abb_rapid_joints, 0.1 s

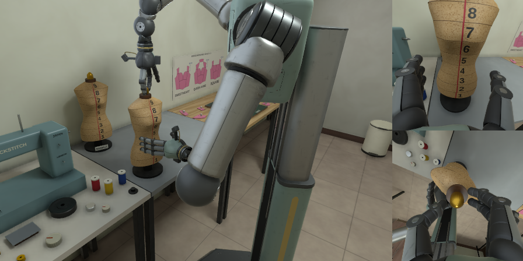R joints 128 38 -126 125 -65 18 -96, 439 -192 385, -1 0 -100, -4 -100 0, 41, tips 0 -30 145, 23 28 146, 0 28 146, -23 103 129. L joints 24 22 -109 97 61 -6 116, 379 -124 196, 74 -67 -4, -67 -74 0, 126, tips 0 76 145, 23 -74 147, 0 -74 147, -23 -74 147. Torso joints 860. Base. Camera 183 822 674, 4 -91 -41, -100 -7 5
T_ROB_R: MoveAbsJ [127.9,37.6,-126.0,124.8,-64.7,18.0,-96.3], vmax, fine, tool0;
T_ROB_R: g_MoveTo 40.8;
T_ROB_R: Set_thumb [0.0,-30.5,144.8];
T_ROB_R: Set_index [23.0,27.9,146.2];
T_ROB_R: Set_middle [0.0,28.1,146.2];
T_ROB_R: Set_ring [-23.0,102.7,129.0];
T_ROB_L: MoveAbsJ [23.5,21.9,-108.7,96.8,60.7,-6.3,115.5], vmax, fine, tool0;
T_ROB_L: g_MoveTo 126.1;
T_ROB_L: Set_thumb [0.0,76.0,144.7];
T_ROB_L: Set_index [23.0,-74.5,146.9];
T_ROB_L: Set_middle [0.0,-73.8,146.7];
T_ROB_L: Set_ring [-23.0,-74.1,146.5];
Set_torso [860.2];
Set_base [0.0,0.0,0.0];

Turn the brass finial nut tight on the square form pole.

T_ROB_R: MoveAbsJ [127.0,38.1,-125.2,124.6,-65.6,17.6,-118.2], vmax, fine, tool0;
T_ROB_R: g_MoveTo 41.0;
T_ROB_R: Set_thumb [0.0,-30.0,144.7];
T_ROB_R: Set_index [23.0,28.0,146.1];
T_ROB_R: Set_middle [0.0,28.9,146.1];
T_ROB_R: Set_ring [-23.0,103.1,129.3];
T_ROB_L: MoveAbsJ [23.5,21.9,-108.7,96.7,60.7,-6.2,115.6], vmax, fine, tool0;
T_ROB_L: Set_thumb [0.0,75.5,144.8];
T_ROB_L: Set_index [23.0,-75.0,146.4];
T_ROB_L: Set_ring [-23.0,-74.2,146.5];
Set_base [0.0,0.1,0.0];
